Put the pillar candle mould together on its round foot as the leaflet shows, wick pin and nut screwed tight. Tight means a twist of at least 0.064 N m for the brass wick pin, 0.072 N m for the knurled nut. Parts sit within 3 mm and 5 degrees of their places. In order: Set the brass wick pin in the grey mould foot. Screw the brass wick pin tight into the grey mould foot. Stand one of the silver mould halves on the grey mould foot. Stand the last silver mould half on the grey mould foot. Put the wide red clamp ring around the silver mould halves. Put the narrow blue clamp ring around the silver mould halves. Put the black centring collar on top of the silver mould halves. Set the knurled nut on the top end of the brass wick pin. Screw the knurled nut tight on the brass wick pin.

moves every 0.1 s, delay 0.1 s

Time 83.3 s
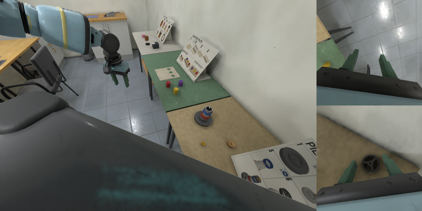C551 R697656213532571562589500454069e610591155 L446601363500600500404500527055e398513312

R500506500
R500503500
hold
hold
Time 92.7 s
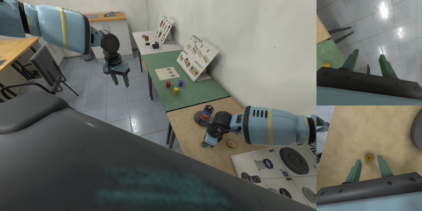C551 R563655306500600500546500589042e611555266 L446601363500600500404500527055e398513312

R500510500500500499471
R500506500
R500504500e503508497
hold
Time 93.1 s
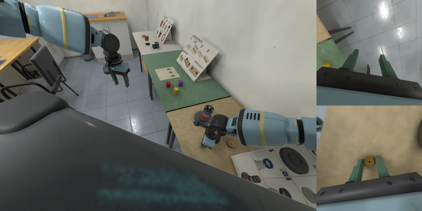C551 R563660306500600500546500589026e609558267 L446601363500600500404500527055e398513312

hold
hold
hold
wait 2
R500491500
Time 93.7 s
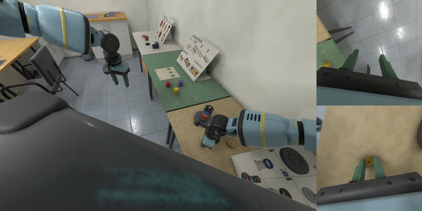C551 R563660306501600500546500589021e610559267 L446601363500600500404500527055e398513312

R501479501500496500500
R502466508501484500500
R503459513500471500500
R505451518499461500500
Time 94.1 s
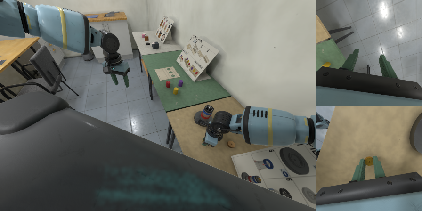C551 R563652307500600501536499593021e612554266 L446601362500600500404500527055e398513312

R505447521499456500500
R505446522500454500500
R506450524500453500500
R508462531500454500500
